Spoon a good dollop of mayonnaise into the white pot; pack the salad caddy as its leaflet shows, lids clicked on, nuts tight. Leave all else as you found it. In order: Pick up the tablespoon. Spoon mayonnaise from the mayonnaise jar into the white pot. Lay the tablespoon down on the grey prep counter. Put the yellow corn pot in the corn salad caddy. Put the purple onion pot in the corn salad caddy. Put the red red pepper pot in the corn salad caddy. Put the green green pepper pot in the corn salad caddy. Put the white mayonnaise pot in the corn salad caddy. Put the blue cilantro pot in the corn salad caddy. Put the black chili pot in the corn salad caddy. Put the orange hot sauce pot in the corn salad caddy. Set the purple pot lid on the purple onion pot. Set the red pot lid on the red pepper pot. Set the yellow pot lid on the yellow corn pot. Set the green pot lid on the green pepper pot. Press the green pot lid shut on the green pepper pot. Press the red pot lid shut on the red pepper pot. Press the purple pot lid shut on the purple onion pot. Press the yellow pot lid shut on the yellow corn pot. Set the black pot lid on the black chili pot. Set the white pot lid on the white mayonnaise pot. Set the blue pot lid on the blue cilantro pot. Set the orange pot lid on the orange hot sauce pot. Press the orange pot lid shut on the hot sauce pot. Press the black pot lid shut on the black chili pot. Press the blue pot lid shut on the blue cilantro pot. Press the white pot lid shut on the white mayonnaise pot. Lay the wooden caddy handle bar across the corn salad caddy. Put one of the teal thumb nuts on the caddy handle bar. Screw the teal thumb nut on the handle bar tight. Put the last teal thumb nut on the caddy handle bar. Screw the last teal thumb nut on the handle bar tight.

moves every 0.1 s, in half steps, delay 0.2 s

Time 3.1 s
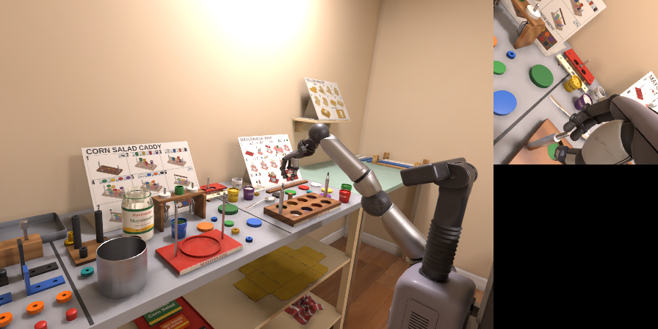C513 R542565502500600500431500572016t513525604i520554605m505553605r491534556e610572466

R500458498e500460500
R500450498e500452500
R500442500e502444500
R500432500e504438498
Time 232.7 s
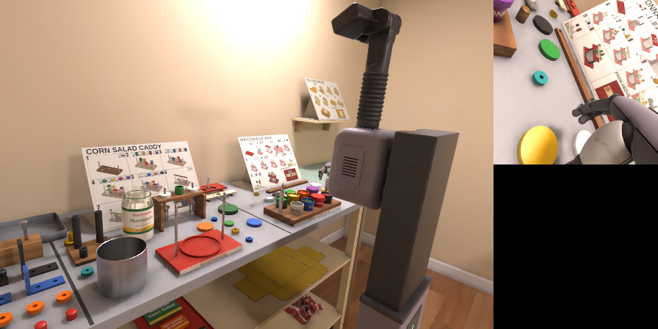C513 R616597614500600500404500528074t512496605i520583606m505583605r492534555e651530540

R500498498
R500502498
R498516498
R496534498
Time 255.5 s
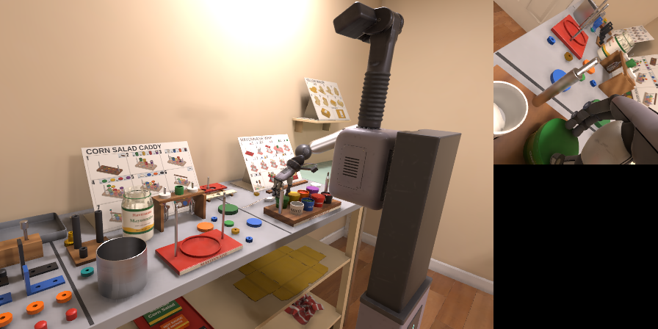C513 R542592528499600501412500452031t512516604i520559605m505560605r492534556e629521550

R538460536t501513497i499494498m500494498r500500497
R560460554t500498501i500502500m500502501r500500501
R574478562t499494501m500504501
R564504554r500500502
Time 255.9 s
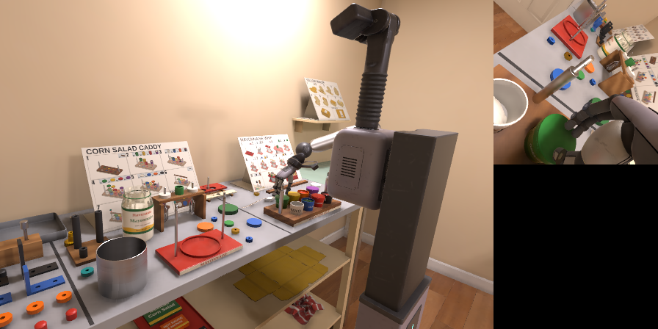C513 R545589532500600500412500452017t513526603i519555604m505556604r492534554e636522547

R540514534
hold
hold
hold
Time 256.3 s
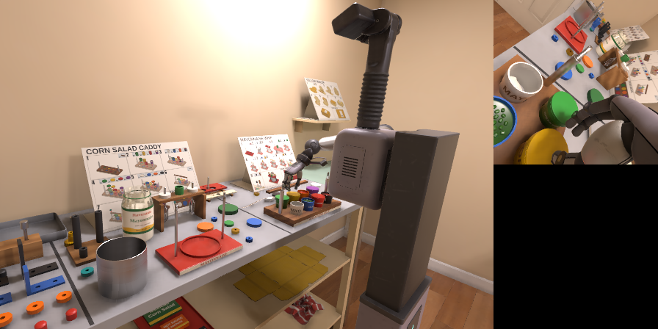C513 R555589540499600500413499452029t512519604i520561606m506560605r492534556e644525544

hold
R540490500
R580482500
R618482496
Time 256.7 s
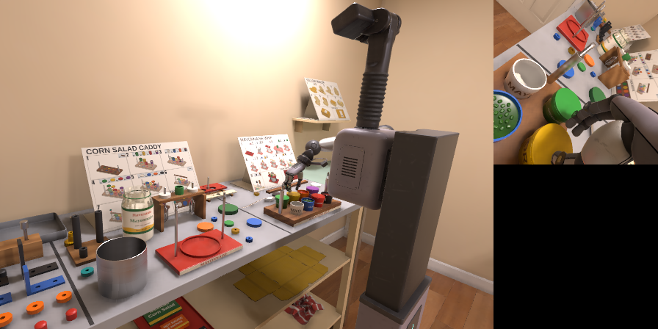C513 R555589540500600500413500452029t512519604i520561606m506560605r492534556e646526543

R632492492
R618506490
R592520490
R556534494500500498500
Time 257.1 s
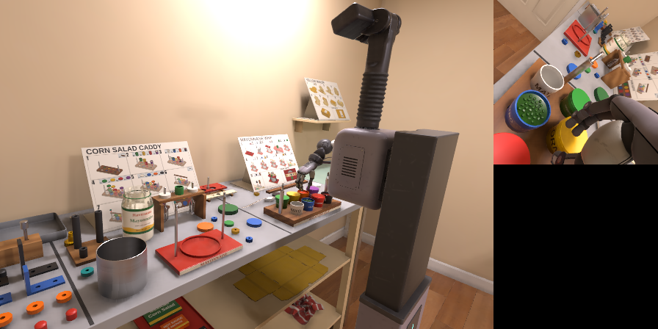C513 R573587540499600500412499452029t512519604i520561606m506560605r492534556e664537528

R528542496
R510544498
R502540500
R502534500
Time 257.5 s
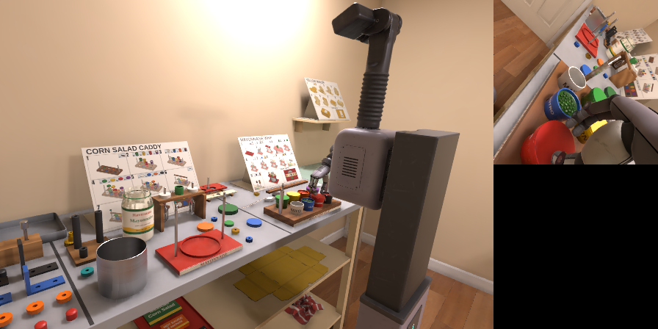C513 R582592539499600500412499452029t512518604i520561605m506560605r492534556e668541522

R502528500
R502506502
R502482508t501500501
R500468536t502500501m500501500
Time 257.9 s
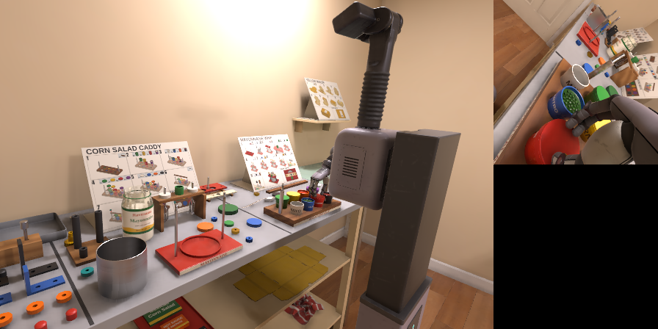C513 R582592538499600501412500452030t512518604i519561605m505560605r492534556e668540522

R500458572i501499500
R498466606t501500500
R496482624t499500500
R498502618t499500500
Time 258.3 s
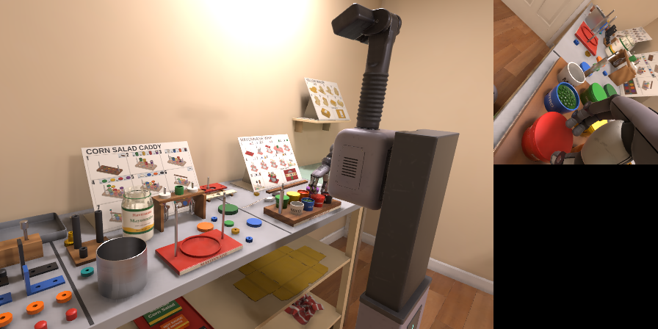C513 R583588545500600500412500452030t513518605i520561606m505561605r492534556e666539525

R498516596i499500500
R498530560
R498540528
R500542508
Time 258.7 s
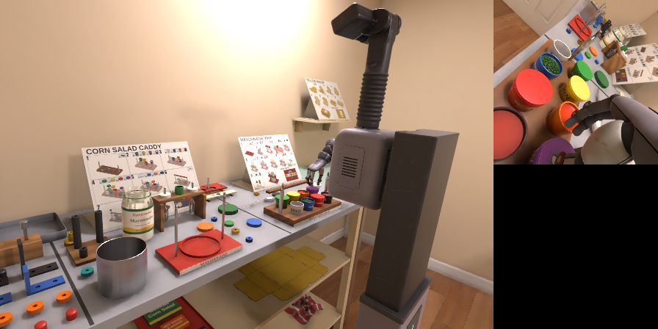C513 R583589563500600499412500452030t513518605i520561605m505561605r492534556e659533533

R500540500
R502534500
R502530500
R502514502i501501500
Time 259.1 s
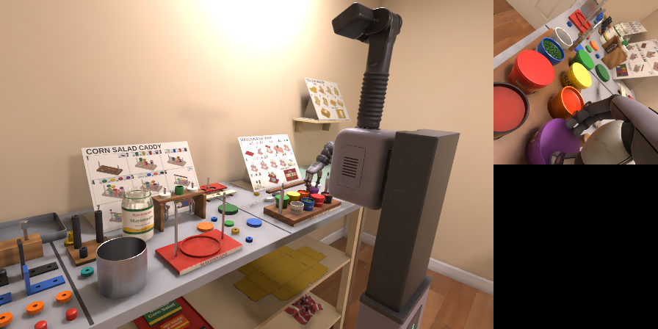C513 R583592565499600501412500452031t513517605i519560605m505561605r492534556e657532535

R502494502t500502500
R502472500m500499501
R500452498
R498450496m500499500
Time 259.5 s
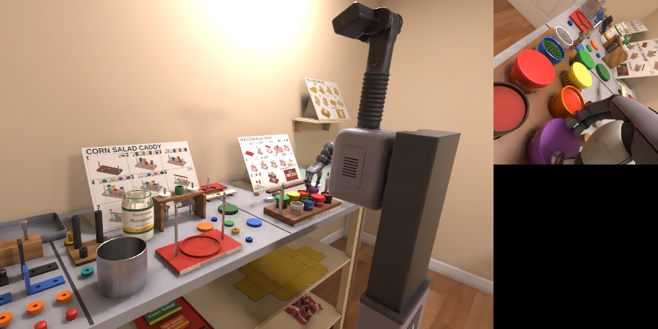C513 R583592566500600500412500452030t513518605i520561605m505561605r492534556e658533534

Rt500499500
hold
hold
hold
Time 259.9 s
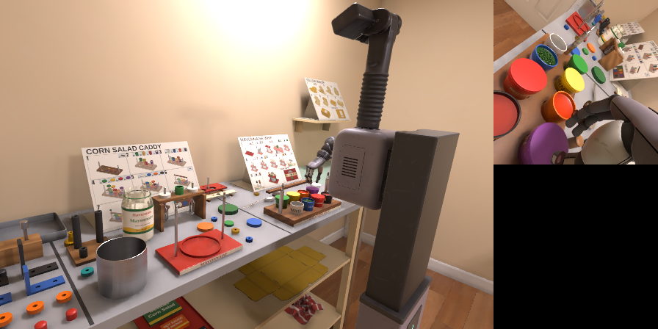C513 R583586566500600500412500452030t513518605i520561605m505560605r492534556e659533534

hold
R484498484
R468500470
R446500448
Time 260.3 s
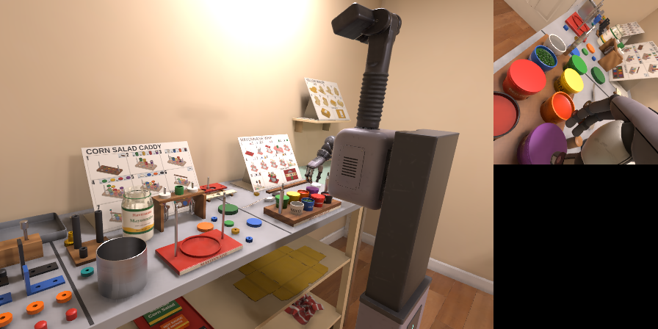C513 R583586566500600500412500452030t513518605i520561605m505560605r492534556e659533534

R430500434
R418500422
R414500418
R414500416
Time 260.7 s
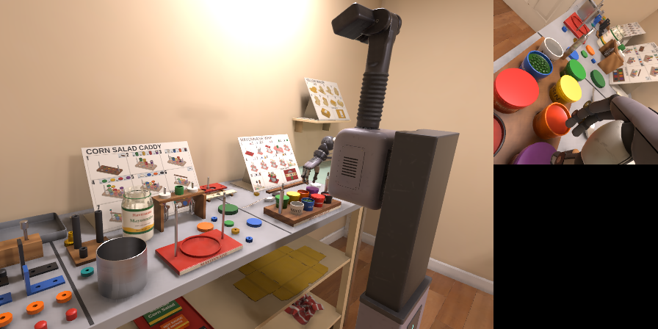C513 R575586558500600500412500452030t513518605i520561605m505560605r492534556e656531536

R418500420
R432500434
R448504450
R470520470
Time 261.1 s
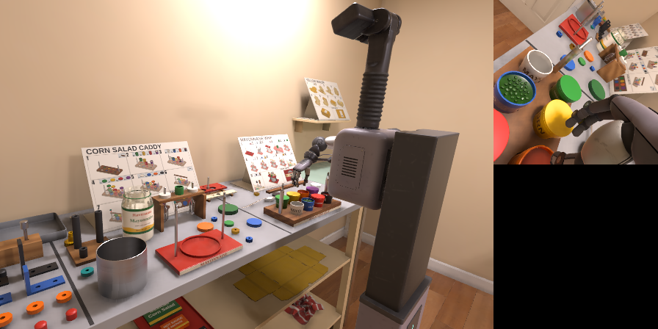C513 R560586544500600500412500452030t513518605i520561605m505560605r492534556e649526541

R486538484
R496546494
R498546498
R498542500
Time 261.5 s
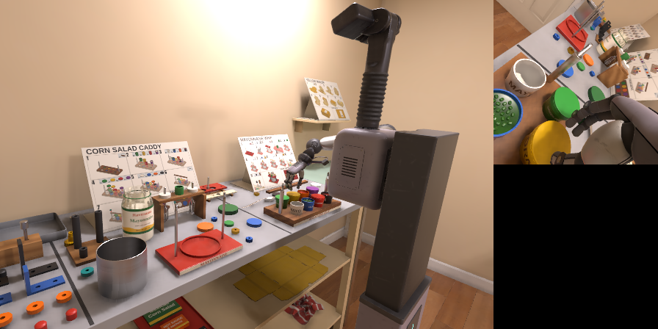C513 R556590540500600500412500452030t513518605i520561605m505560605r492534556e645524544

R500540498m500501500
R502540500t500501500
R502536500t500502500i499501501m500502501
R502518502498500498500t500505500i499500501m500499501
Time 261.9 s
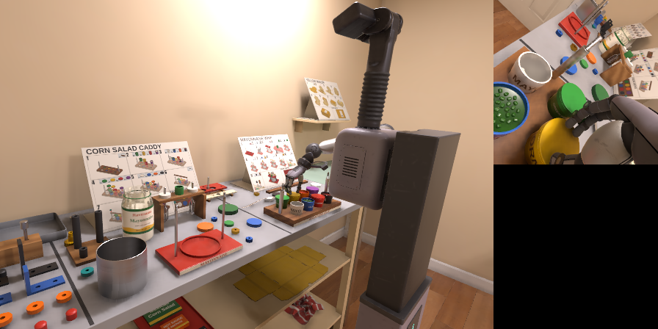C513 R556592540499600501412500452031t512516604i520559605m505559605r492534556e643524544

R502498502t501512498i499497500m500496499r500500498
R502474502t502519496i499493499m500492498
R502452502m500493498r500500497
R500448498t500493502i501503501m500505502r500500501
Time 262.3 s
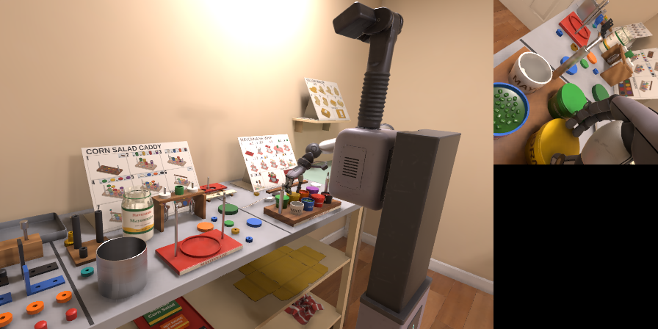C513 R556592540500600500412500452025t513521604i520560605m505557604r492534555e644524544

Rm500508502
Rt499487503i501506501
hold
hold
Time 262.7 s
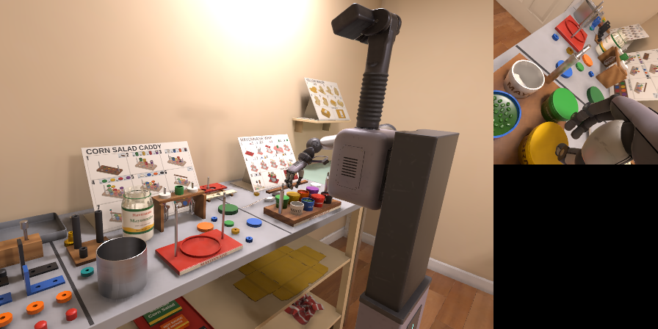C513 R556586540500600500412500452027t513520604i520560605m505560605r492534555e646524543

hold
R492504520500504500500t500493500i500507500m500507500e496506504
R486512544500508500500t500484500i500516500m500515500e482504510
R476522578500514500500t500479500i500521500m500520500
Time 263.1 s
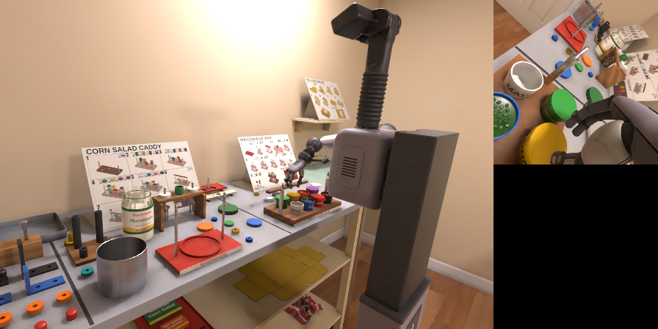C513 R556586541500600500412500452030t513518605i520561605m505561605r492534555e646524543

R470528602500520500500
R464532618500522500500
R462532626500524500500m500503500
R462532626502524500500
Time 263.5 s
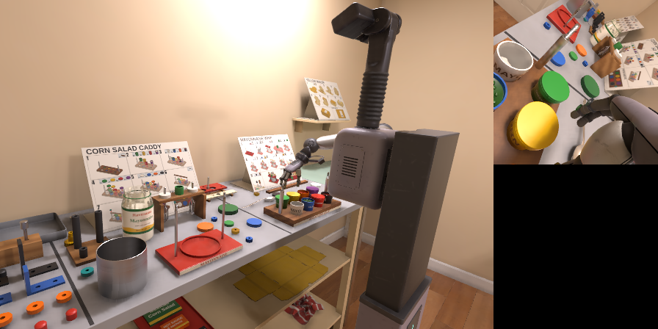C513 R553589553500600500409500459071t513497605i520582606m505581605r492534555e639523546

R464532620502522500500
R470526600502520500500
R478520576502514500500
R486510546502510502500
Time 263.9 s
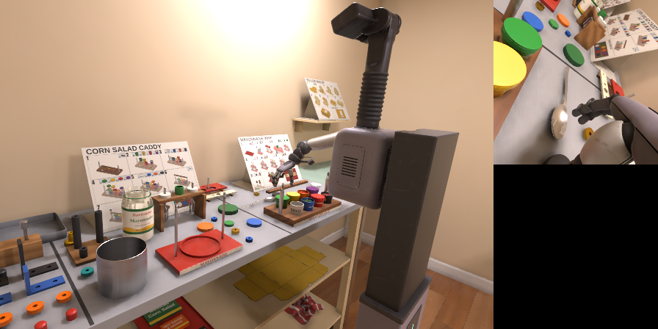C513 R547595573500600499404500471074t513496605i520583605m505582606r492534555e627524550

hold
R498500506
hold
hold
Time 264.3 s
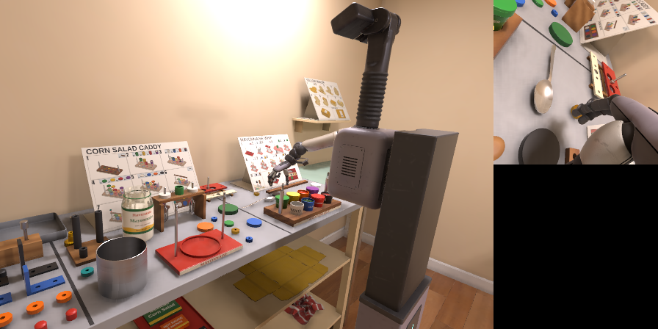C513 R545597581500600500403500476074t513496605i520583605m505582606r492534555e624525551

R500518498
R500536498500500498500
R500554498
R500560500
